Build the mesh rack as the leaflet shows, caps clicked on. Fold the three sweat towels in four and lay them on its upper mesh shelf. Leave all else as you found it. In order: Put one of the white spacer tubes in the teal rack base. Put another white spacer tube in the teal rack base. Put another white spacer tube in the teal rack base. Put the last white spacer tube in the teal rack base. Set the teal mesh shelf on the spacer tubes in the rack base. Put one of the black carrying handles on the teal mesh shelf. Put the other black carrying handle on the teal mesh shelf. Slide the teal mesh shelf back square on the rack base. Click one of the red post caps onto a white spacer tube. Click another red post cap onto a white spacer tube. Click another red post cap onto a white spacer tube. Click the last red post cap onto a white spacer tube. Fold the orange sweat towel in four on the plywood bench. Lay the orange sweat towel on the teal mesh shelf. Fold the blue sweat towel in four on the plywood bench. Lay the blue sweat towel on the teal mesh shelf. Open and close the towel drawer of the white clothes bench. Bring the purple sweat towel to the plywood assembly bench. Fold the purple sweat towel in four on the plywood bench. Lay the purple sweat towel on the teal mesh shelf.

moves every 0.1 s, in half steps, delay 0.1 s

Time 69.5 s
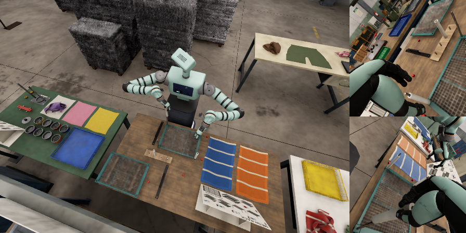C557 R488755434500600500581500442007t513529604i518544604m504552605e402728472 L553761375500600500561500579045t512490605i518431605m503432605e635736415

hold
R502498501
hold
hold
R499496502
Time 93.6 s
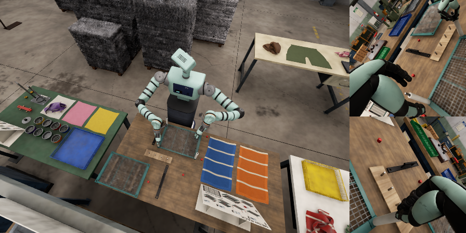C557 R471792373495600502505503400003t513528605i518537604m504549606e426760452 L553761375500600500561500580045t512490605i518431605m503432605e635736415

R498506504
R500506504
R500504504
R499502502t500509497m500492496
Rt500511497i499497499m500491496
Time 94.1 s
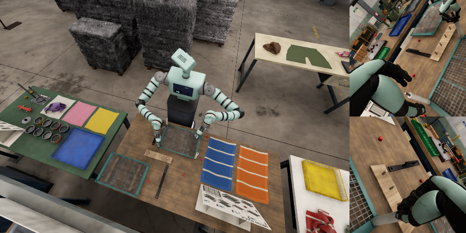C557 R471795373495600502505503400003t513528605i518537604m504549606e426761453 L553761375500600500561500580045t512490605i518431605m503432605e635736415

hold
Rt500512497i499496498m500490496
hold
hold
R498498504t500512496i500498499m501492496
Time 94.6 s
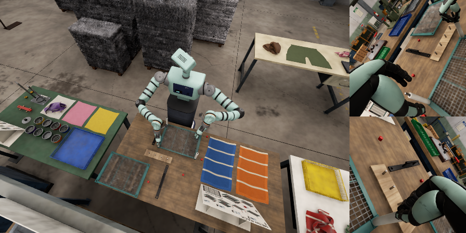C557 R471795373495600502505503400002t513528605i516535603m503548606e426762453 L553761375500600500561500580045t512490605i518431605m503432605e635736415

Rt499505499i501509503m501495497
Rt499483502i502533505m500515501
Rt499460497i502557498m499540497
Rt501449488i501566486m501556488
Rt499460486i500548482m501547484
Rt500475486i499524486
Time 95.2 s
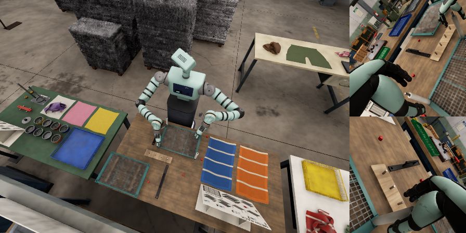C557 R471795373495600502505503400077t512495604i518584606m502584605e426762453 L553761375500600500561500579045t512490605i518431605m503432605e635736415

Rt500488491i500510492
Ri500505494
Ri500505495m500501499
Rt500498499i500502497
Rt500499499i500501498 Li500499500
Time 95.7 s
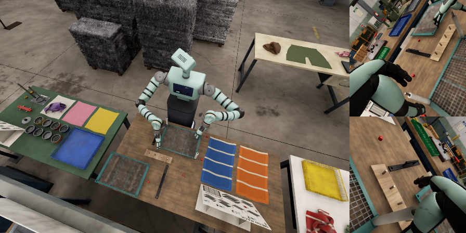C557 R471795373495600502505503400081t513470590i518609592m503610591e426762453 L553761375500600500561500579045t512490605i518431605m503432605e635736415

Lt500507500i500491499m500495500
Lt500522498i500476495m500483498
Lt500534491i500467490m500469492
Lt500532487i500470487m500469490
Lt500522486i500480488m500474488
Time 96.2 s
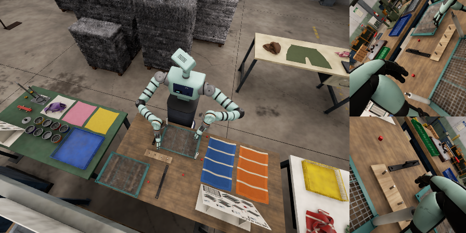C557 R471795373495600502505503400081t513469589i518610590m503610591e426762453 L553761375500600500561500579080t512509603i518410601m503416603e635736415

hold
Lt501505495m500493495
Lt501502498
R501492503 L497496501
R501482503 L494496499501498503500
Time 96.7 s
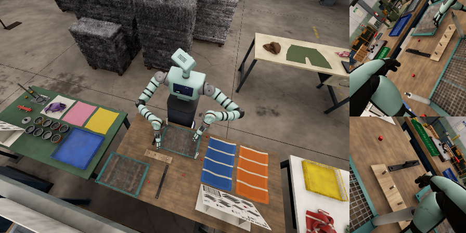C557 R471795373495600502505503400081t513469589i518610590m503610591e426762453 L553761375500600500561500580080t513531590i518390589m503390591e635736415

R498468504 L489496495502496505500
R498452504 L482496492503494508500
R499438502 L477496488504492511500
R499430502 L473498486504490511500
R494432504 L473498486504490511500
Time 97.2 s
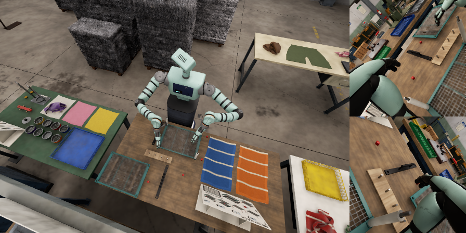C557 R471785373495600502505502400081t513469589i518610590m503610591e425757451 L549760372494600503557501582080t513531589i518390589m503390591e632738412

R477440508501504494500 L473496486504490511500
R458452512498508488500 L473496486504490511500
R441470516496512485500 L471498486506490511500
R431482518497514481500 L471496486506490511500e473524486
R429486519497514481500 L471496486504492511500e473522486
